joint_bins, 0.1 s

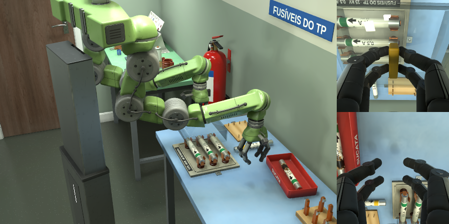R joints 28 -20 81 43 133 130 -60, 447 -390 126, 0 0 -100, -97 25 0, 36, tips 19 -26 147, 18 26 146, -18 26 147, -18 -26 147. L joints -35 -14 78 45 55 -141 -16, 431 -49 162, -1 0 -100, 26 96 0, 8, tips 18 13 145, 18 -11 145, -18 -11 145, -18 14 145. Torso joints 847. Base. Camera -505 -1355 1029, 45 76 -46, 85 -52 -3

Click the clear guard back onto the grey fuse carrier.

129 128 131 127 126 131 125 74 128 128 128 128 128 128 128 128 128 128 128 128 120 138 124 122 128 129 136 0 128 128 128 128 128 128 128 128 128 128 128 128 125 128 128 128
